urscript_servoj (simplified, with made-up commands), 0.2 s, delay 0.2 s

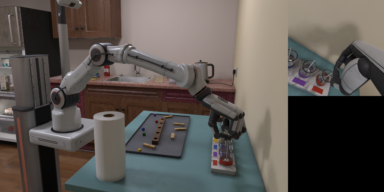R joints 8 45 60 4 39 -30, 893 -70 119, 9 0 -100, 99 6 9, 0, tips 24 56 153, 27 74 156, 9 64 89, -15 61 79, -31 59 72. Torso joints 484. Base. Camera 938 -971 486, -39 89 -22, 92 40 0
servoj([0.1458, 0.7782, 1.0532, 0.0611, 0.6866, -0.5298])
rq_move(255)
set_thumb([0.024, 0.056, 0.153])
set_index([0.027, 0.074, 0.156])
set_middle([0.009, 0.064, 0.089])
set_ring([-0.015, 0.061, 0.079])
set_little([-0.031, 0.059, 0.072])
set_torso([0.484])
set_base([0.000, 0.000, 0.0000])

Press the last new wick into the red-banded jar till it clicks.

servoj([0.1422, 0.7787, 1.0914, 0.0840, 0.6413, -0.5288])
set_thumb([0.026, 0.066, 0.149])
set_index([0.029, 0.065, 0.151])
set_ring([-0.015, 0.062, 0.079])
set_little([-0.030, 0.059, 0.072])
